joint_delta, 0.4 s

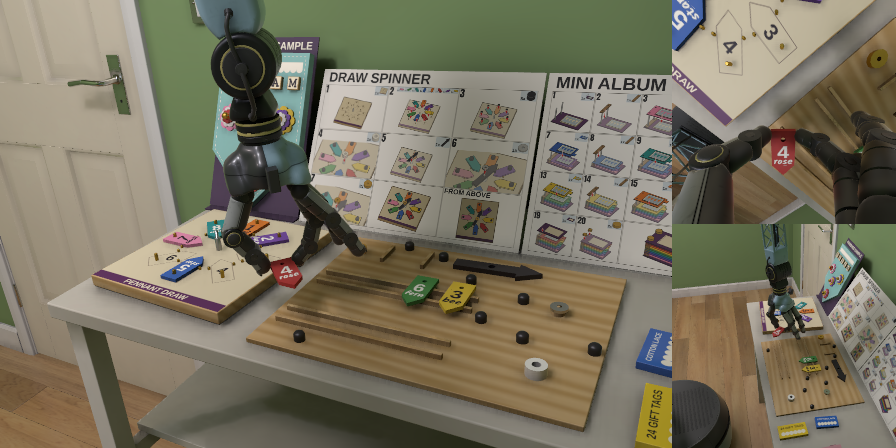R joints 12 67 -7 108 56 6 -17, 601 -180 86, 2 -3 -100, 60 -80 4, 30, tips 0 -29 175, 30 95 176, 0 24 178, -30 107 170. Torso joints 816. Camera -135 -589 495, 84 36 -40, 36 -93 -8

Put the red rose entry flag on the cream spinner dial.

R518488545512300478292485t500504499i500500500m500493498r500496502
